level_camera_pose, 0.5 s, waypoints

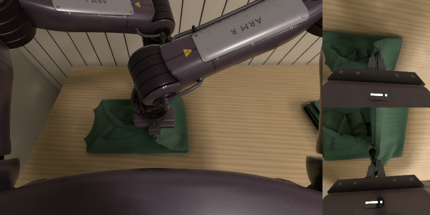R -17 440 178, 1 100 -1, 100 -1 1, 6. L -17 439 379, 0 100 0, 100 0 1, 5. Base. Head 0 58. Camera 602, 0 85 53, 100 0 0
R496610294501600499600499501006 L496610345500600500600500501005 B500500500 E500500

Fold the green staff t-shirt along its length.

R496610294500600499600500501007 L496610345499600500600501501000 B500605500 E499500
